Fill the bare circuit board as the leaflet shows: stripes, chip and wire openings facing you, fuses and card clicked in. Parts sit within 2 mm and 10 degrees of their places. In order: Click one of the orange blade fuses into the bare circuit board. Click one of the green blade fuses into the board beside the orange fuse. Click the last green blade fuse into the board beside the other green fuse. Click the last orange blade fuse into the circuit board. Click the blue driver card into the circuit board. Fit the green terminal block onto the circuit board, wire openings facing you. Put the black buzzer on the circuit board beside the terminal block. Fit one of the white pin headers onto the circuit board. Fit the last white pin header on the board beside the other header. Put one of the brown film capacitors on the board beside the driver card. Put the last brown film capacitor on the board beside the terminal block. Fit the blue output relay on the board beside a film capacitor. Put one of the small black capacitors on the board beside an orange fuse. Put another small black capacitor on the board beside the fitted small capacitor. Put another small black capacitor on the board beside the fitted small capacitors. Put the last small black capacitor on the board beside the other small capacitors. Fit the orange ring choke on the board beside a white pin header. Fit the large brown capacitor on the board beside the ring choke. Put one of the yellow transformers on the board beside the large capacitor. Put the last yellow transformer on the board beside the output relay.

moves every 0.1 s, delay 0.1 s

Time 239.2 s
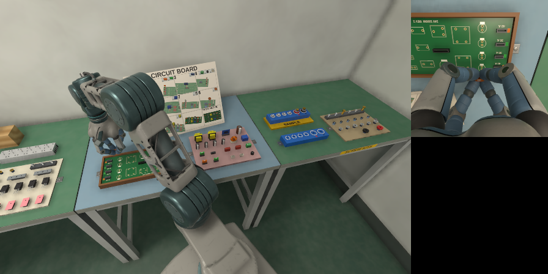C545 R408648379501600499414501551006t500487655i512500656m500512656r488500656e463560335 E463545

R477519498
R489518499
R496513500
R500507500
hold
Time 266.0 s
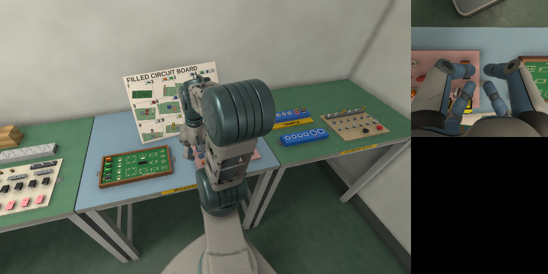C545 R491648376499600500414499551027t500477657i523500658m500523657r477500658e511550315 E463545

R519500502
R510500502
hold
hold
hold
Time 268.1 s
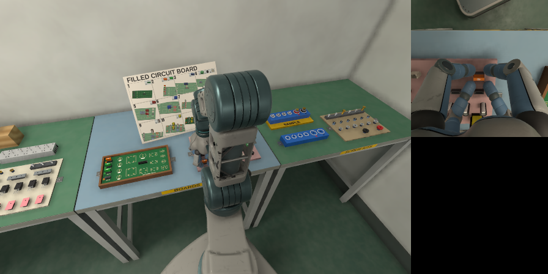C545 R498661376500600500414500551026t500478657i522500658m500522657r477500658e512550322 E463545

Rt500504500i494500500m500496500r505500500
Rt500504500i494500500m500496500r505500500
Rt500504500i494500500m500496500r505500500
Rt500505500i494500499m500496500r506500499
Rt500501500i498500499m500499500r502500499
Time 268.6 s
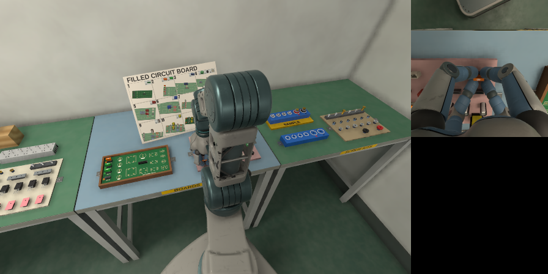C545 R498661376500600500414500551013t500484658i514500659m500516657r484500658e512550322 E463545

Rt500507496i486500492m500488494r513500493
Rt500515490i475500483m500477485r525500484
R500499500t500520487i467500477m500469479r532500478
R500494500i469500478m500471480
R499487500t500517490i470500479
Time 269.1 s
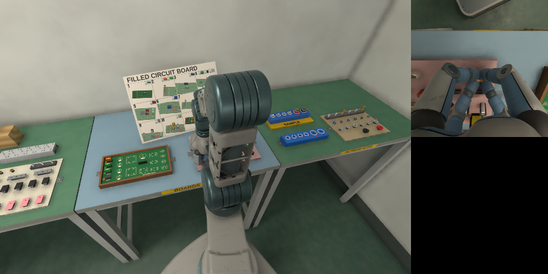C545 R498660376500600500414500551006t500488655i510500657m500513656r487500657e512550322 E463545

R495480499
R487476497t500516490
R473476495e499501488
R460480492
R451487490
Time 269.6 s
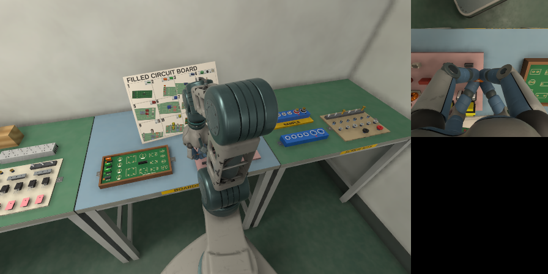C545 R490649375500600501414500551006t500488655i510500656m500514656r487500657e513550315 E463545

R447493489
R445497489
R445499489
R445500489
R445500489
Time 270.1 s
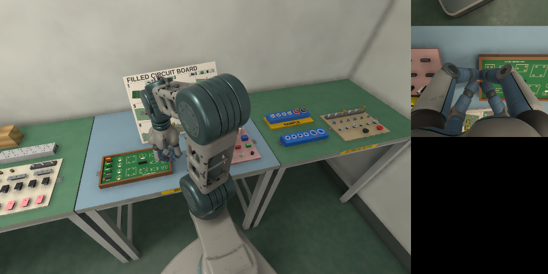C545 R461646369501600500414500551006t500488655i510500656m500514656r487500657e502550317 E463545

R445500489
R445500489
R446500489i471501480m500471480
R445501489
R445502489
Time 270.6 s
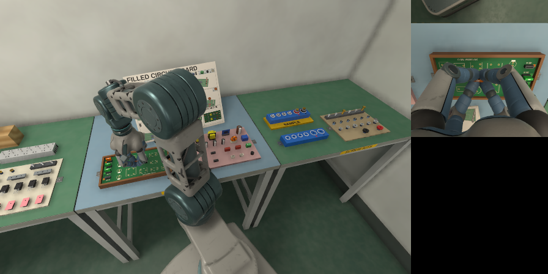C545 R432646363501600500414501551006t500488655i510500656m500513656r487500657e484551321 E463545

R446504489
R451508490
R458513492
R472518495t500516491i472501480m499471479r531501478
R485520497
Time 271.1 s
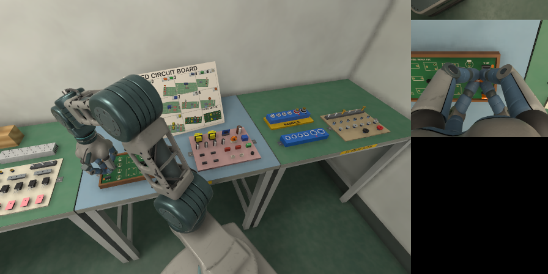C545 R407651358501600500414501551006t500488655i510500656m500513656r487500657e464555324 E463545

R495516499
R499510500
R501505500
hold
hold
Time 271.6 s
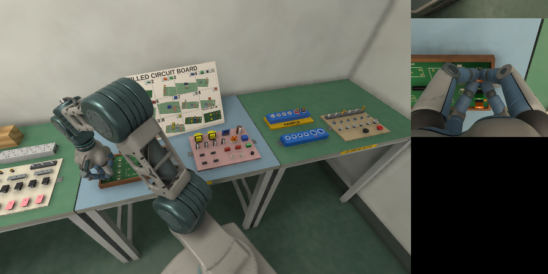C545 R404657357500600500414500551006t500488655i510500656m500513656r487500657e459557325 E463545

hold
R499501500
R497502500
R498502500i472501480m499471479r531501478
R499503500i472501480m499471479r531501478
R500504500i472501480m499471479r531501478
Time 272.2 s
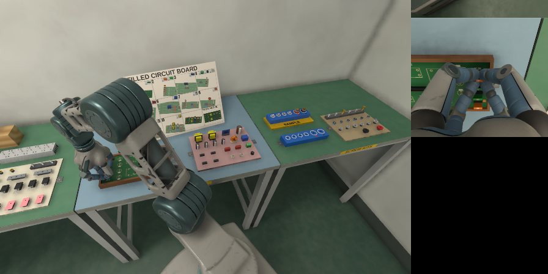C545 R404658357500600500414500551006t500488655i510500656m500513656r487500657e458558326 E463545

R500505500i472501480m499471479r531501478
R501508500i472501481m499471480r530501478
R501511500i472501481m499471480r530501479
R502513500t500515491i472501481m499471480r530501479
R502515500t500517490i471500479m500472481
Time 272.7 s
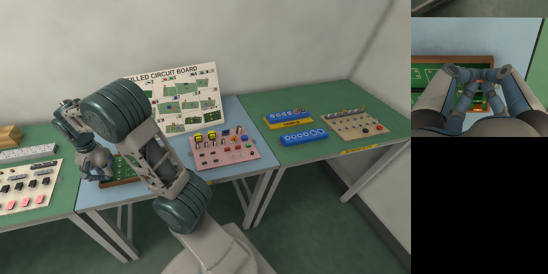C545 R403659358499600500414499551006t500488655i510500656m500513656r488500656e457558326 E463545

R502515500
hold
hold
hold
R501507500
R500505500
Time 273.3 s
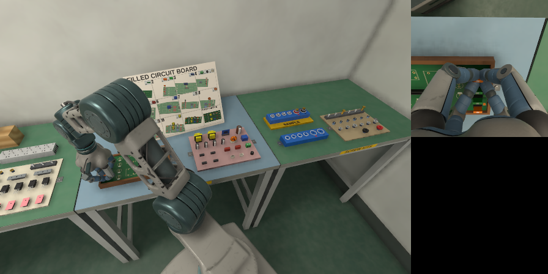C545 R403660358499600501414499550005t500488655i510500656m500513656r487500656e457558326 E463545

R500502500
R500500500t500513493i477500486m500479487r523500486
Rt500504498i492500496m500492496r508500496
Rt500499500i501500500m500501500r499500500
Rt500497500i503500500m500503500r497500500
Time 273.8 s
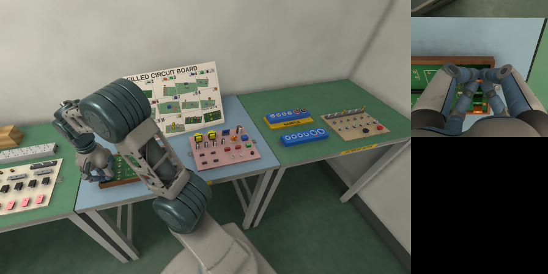C545 R403660357500600500414500550007t500487656i511500657m500514656r486500657e457558326 E463545

Rt500496499i504500499m500505499r496500499
Rt500492500i510500499m500508500r492500499
Rt500490501i512500500m500506501r491500500
Rt500494502i508500501r494500501
R500499500i503500501m500502501r498500501
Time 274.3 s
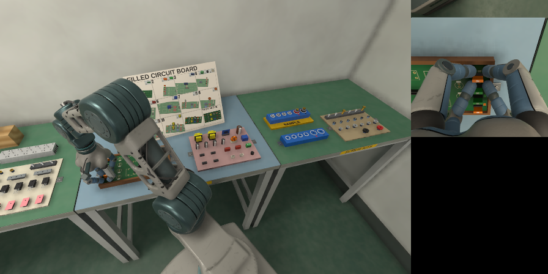C545 R404660357500600500414500551025t500477656i521500656m500521656r478500656e457558326 E463545

R499496500
R499492500
R500485500i501500501
R501477501
R506471503
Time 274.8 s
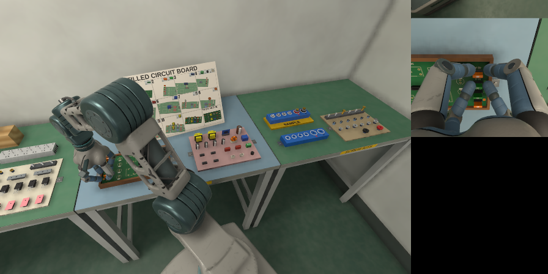C545 R403655357500600500414500551027t500477657i523500658m500522657r477500657e459557325 E463545

R513469506
R520479511
R523492512
R515499508
R506500503
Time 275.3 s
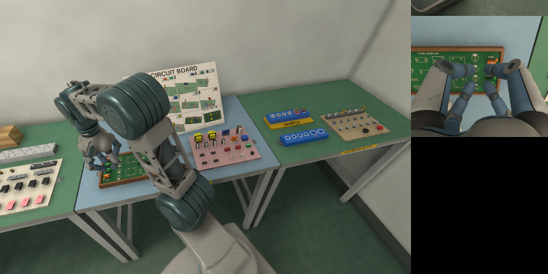C545 R412645361500600500414500551027t500477657i524500658m500522657r477500657e467554324 E463545

hold
hold
hold
Rt500497502i505500502m500504502r495500502
Rt500480506i527500506m500521506r478500506
Rt500456506i556500503m500546506r433500501
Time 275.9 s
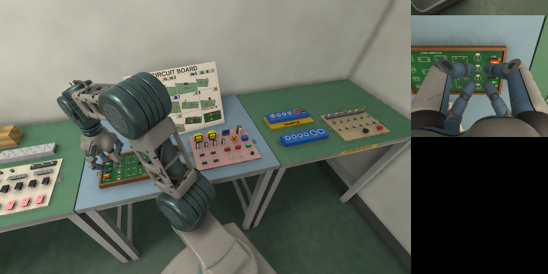C545 R412645362500600500414500551031t500475658i526500659m500524658r475500658e468554324 E463545

Rt500442500i578500489m500561500r411500484
Rt500450494i571500480m500553495r424500477
Ri550500477
hold
Ri511500491m500505498r492500493
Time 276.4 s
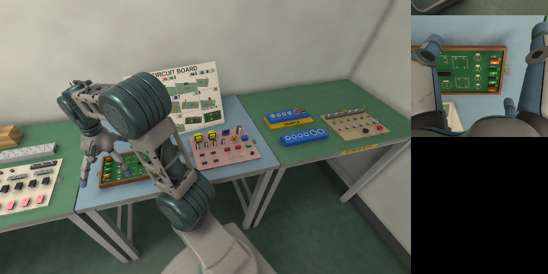C545 R412645362500600500414500551160t500408658i616500645m500591659r382500643e468554324 E463545

Ri506500495
R502500502500501500500t500512500m500489500
R507500504m500488500
R515500508500503500500t500511500m500489500
R523500511500505501500t500511499m500490499
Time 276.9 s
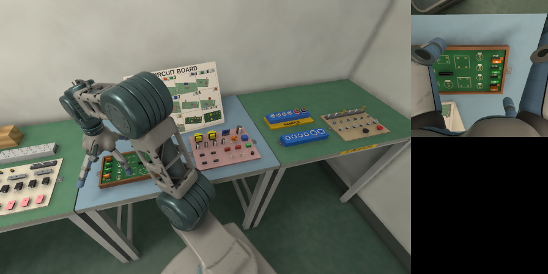C545 R414645363500600500415500552146t500418658i624500638m500583658r376500638e469554324 E463545

R531500516499506501500t500511500m500490500
R538500520499507501500t500511500m500490500
R544500522499509501500t500512500m500489500
R547500524499510501500t500511500m500490500
R548500525499510501500t500511500m500490500
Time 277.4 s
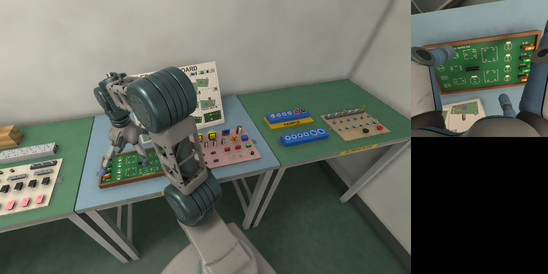C545 R433645373498600499422499563115t500435658i624500638m500569658r376500638e480552326 E463545

R548500525499509501500t500512500m500489500
R549499524499509501500t500512500m500489500
R549499525499510501500t500512500m500489500
R549500525499510501500t500512500m500488500
R548501525499510501500t500512500m500488500
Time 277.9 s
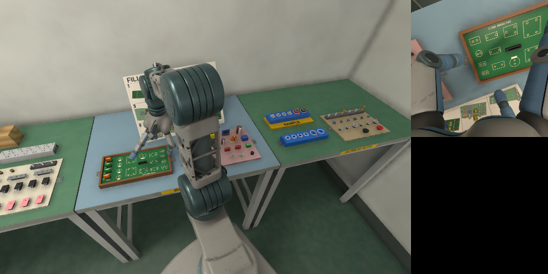C545 R459645386495600498435498576082t500453658i624500638m500554658r376500638e493551329 E463545

R548500525499510501500t500513500m500487500
R548500525499510500500t500513500m500487500
R549500525499510501500t500513500m500486500
R548500525499510501500t500513499m500486499
R549500525499510501500t500513499m500486499
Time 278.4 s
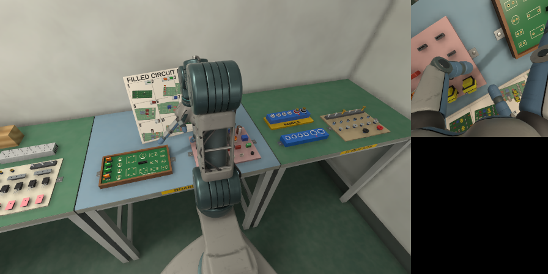C545 R485645399492600497450499587043t500473658i624500638m500535658r376500638e503552336 E463545

R548500524499509501500t500506500m500487500
R548501524500509501500t500504500m500488500
R548501525500510501500t500503499m500496498
R546503524499510501500t500512495i497500503m500487493r502500502
R542505522499509501500t500503498i499500500m500494497r501500500
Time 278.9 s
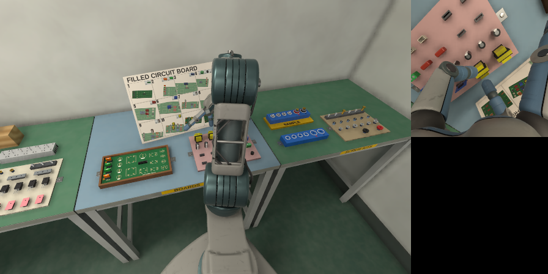C545 R510645412489599497466499594016t500484657i624500638m500519657r376500638e514555346 E463545

R534509517500507500500t500508496i497500502m500483493r503500502
R522514511500505500500t500511493i495500504m500478487r505500504
R511515506t500514491i493500506m500477485r507500506
R505512502t500493504i502500498m500509505r497500498
R501506500t500493504i501500500m500509505r499500500
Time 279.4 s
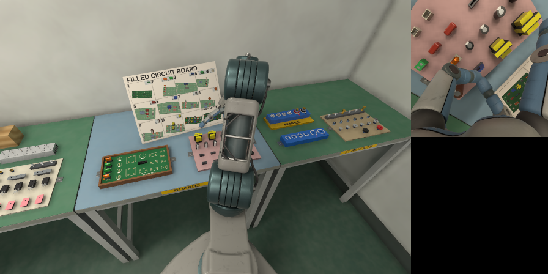C545 R523651419488599496475500597000t500492652i618500643m500505651r382500643e522560355 E463545

R499502500t500492504i505500495m500510505r495500495
Rt500500499i499500500m500499500r499500499
Rt500508495i497500502m500488493r502500501
Rt500515492i493500505m500478487r506500505
R500501500t500514492i493500505m500479486r507500505
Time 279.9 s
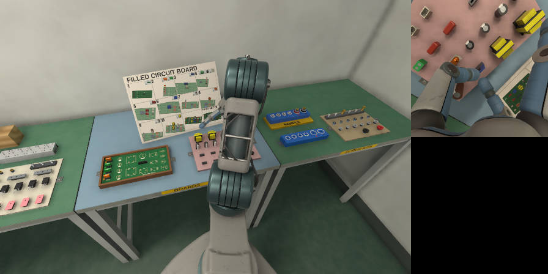C545 R523652419488599497475500597000t500490653i619500642m500507652r380500641e523560356 E463545

R500505500t500508496i493500505m500488492r507500505
R500509500t500502499i493500505m500497497r507500505
R500511500t500495502i493500505m500505502r507500505
R500510500t500493503i493500505m500509504r507500505
R500507500i494500504r507500504
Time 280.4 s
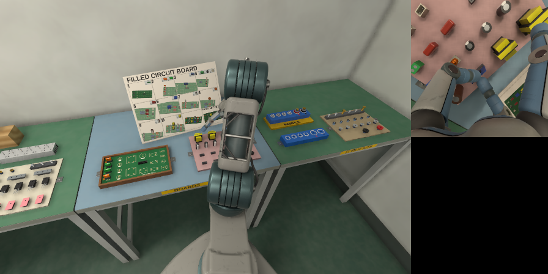C545 R523656419488599497475500597000t500489654i609500649m500507652r390500649e523561357 E463545

Rt500503499i498500501m500496498r503500502
R500501499t500514492m500480488
Rt500499502i519500486m500503503r481500486
Rt500493503m500510505
Rt500506496i512500492m500490494r489500491
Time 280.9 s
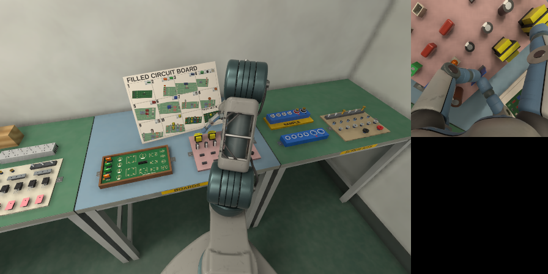C545 R523658419488599497475500597001t500488655i614500646m500508653r386500646e523561357 E463545

Rt500523484i497500502m500467474r502500501
Rt500531476m500457459r507500505
Rt500501500i502500498m500497499r498500498
Rt500513492i501500500m500480485r501500501
Rt500524482i495500504m500466468r503500503
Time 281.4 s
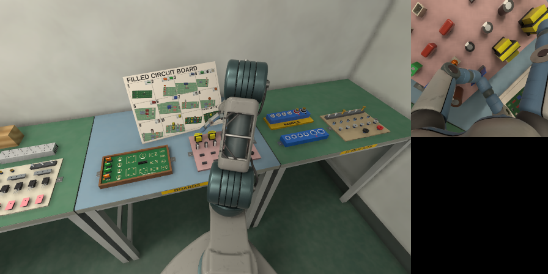C545 R523658419488599497475500597000t500490653i618500643m500505652r382500643e523561357 E463545

Rt500526480i493500505m500464465r506500505
Ri493500505r507500505
Ri493500505r507500505
Ri493500505r507500505
R500499500i493500505r507500505
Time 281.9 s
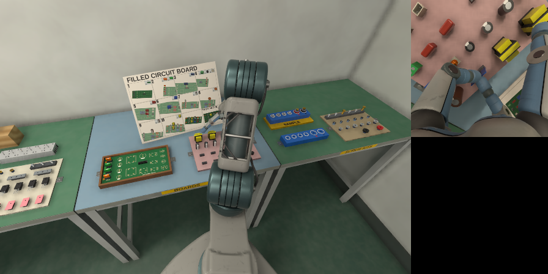C545 R523658419488599497475500597000t500491653i610500649m500504652r389500649e523561357 E463545

R500495500i495500503r507500504
R499489500
R496481498
R490476495i499500501r503500502
R478476489i498500501r504500502
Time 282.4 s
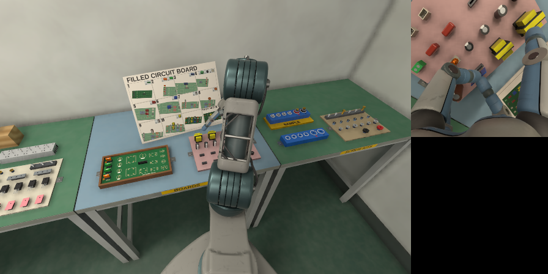C545 R522652418488599497475500597000t500491653i604500653m500504652r397500653e522560355 E463545

R467479484
R458485481i502500499r501500500
R455491478i500500499r501500500
R454496477r502500501
R453499477i501500499
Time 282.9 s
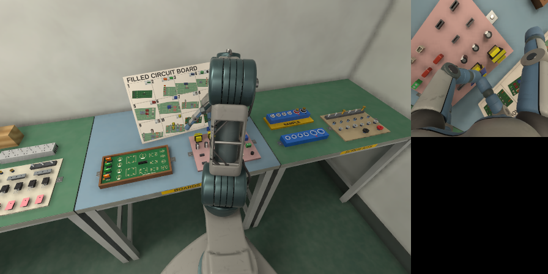C545 R503643409489599497475500597000t500491653i603500653m500504652r401500655e513554345 E463545

R453500478i496500502
R453500478i494500503
R453500478i495500502
R453500477
R453500477
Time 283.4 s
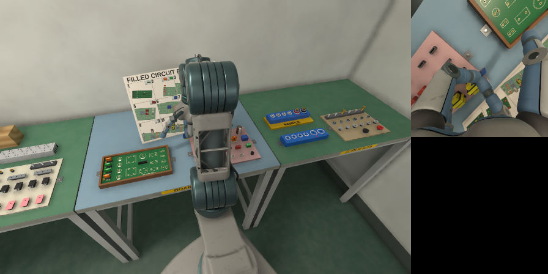C545 R478643397489599497475500597000t500491653i598500655m500504652r403500656e502552335 E463545

R453499477
R453500477
R453501478e485500492
R454503478
R455505478
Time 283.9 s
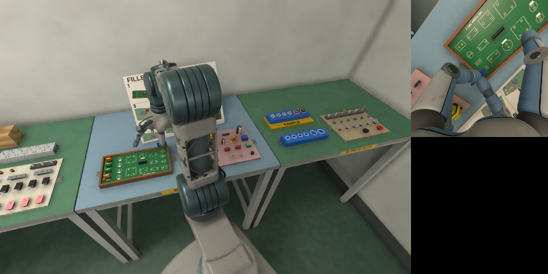C545 R453644385489599497475500597000t500491653i598500655m500504652r403500656e492551329 E463545

R458508479
R464512483
R477517489
R488519494
R496516498
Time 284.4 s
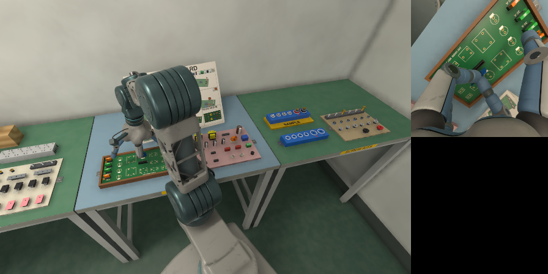C545 R435650376489599497475500597000t500491653i598500655m500504652r403500656e482552328 E463545

R498510500
hold
hold
R501500500
R501500500500501500500
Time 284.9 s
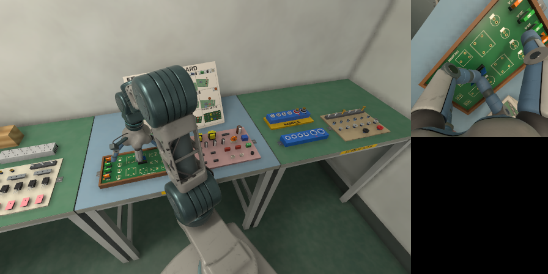C545 R434654376488599497475500597000t500491653i598500655m500504652r403500656e480553330 E463545

hold
hold
R499500501498500500500
R499502502495499498500
R500503503494499498500
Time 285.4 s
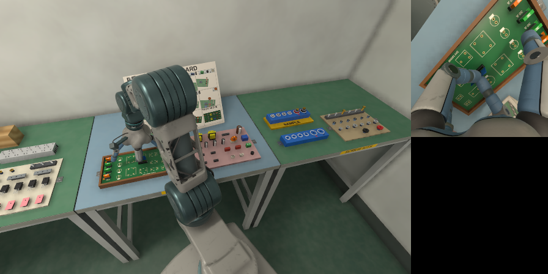C545 R434654376489599495475502597000t500491653i598500655m500504652r403500656e480553330 E463545

hold
R500502501
R500503500
R500504500
R500504500
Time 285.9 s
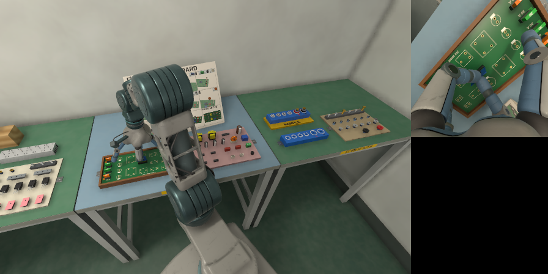C545 R434655377490599491475507596000t500491653i598500655m500504651r403500656e478554334 E463545

R500504500
R500500500
hold
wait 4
R500501500
R501503500
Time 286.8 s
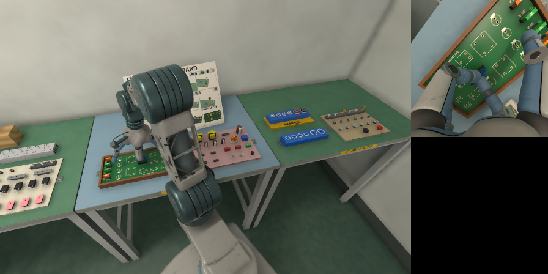C545 R434655377490599491475507597000t500491653i598500655m500504651r403500656e478554334 E463545

R501505500
R501507500
R501509499t500526480i499500501m500466467
R501509499500500499500
R501508499
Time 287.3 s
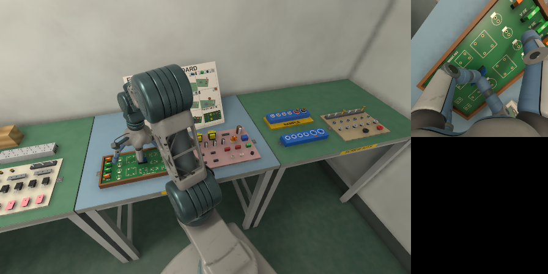C545 R434657377490599491475506597000t500491652i598500656m500504651r403500656e478554335 E463545

hold
Rt500525481m500465465
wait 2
R501506500
R501504500
R500502500
R500500500t500520486m500472475
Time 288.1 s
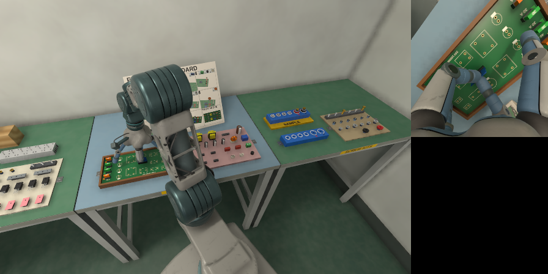C545 R434657377490599491475506597000t500491652i597500656m500504651r403500656e478554335 E463545

Rt500507496m500489493
Rt500499500m500501500
Rt500497500m500503500
Rt500497500
hold
Rm500501500
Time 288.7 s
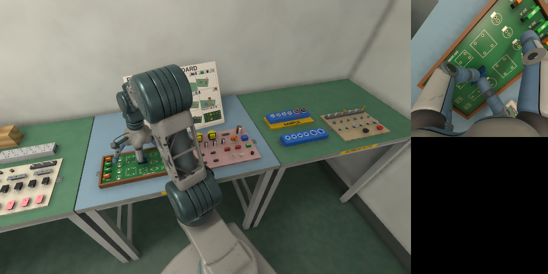C545 R434656377491599491475506597000t500487653i597500656m500507652r403500656e478554334 E463545

Rt500501500
Rt500502500
Rt500500501i506500497m500504502r494500497
Rt500497502i513500493m500507503r487500493
hold
R500497500t500495502i514500491m500507503r487500491
R500492500t500495502i512500491m500506503r489500492
